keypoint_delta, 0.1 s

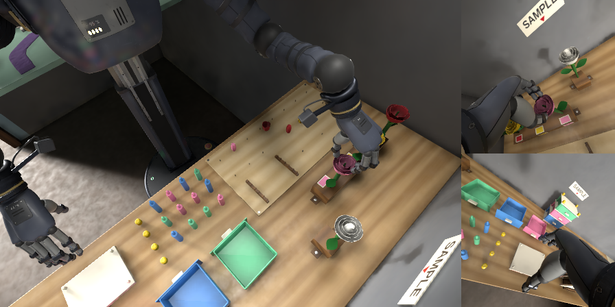R -418 528 138, 0 100 0, 54 0 -84, 96, tips 15 -12 123, 21 106 124, 4 106 125, -13 107 122, -28 104 102. L 229 542 293, 0 100 0, -71 0 71, 38, tips 14 -20 125, 24 -73 126, 6 -73 125, -10 -40 63, -21 -38 58. Base. Camera 742, -8 85 52, 100 10 0

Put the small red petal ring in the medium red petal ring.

R500500500 L499489502496500504502500497t500500500i500500500m500500500r500500501l500500500 B500500500
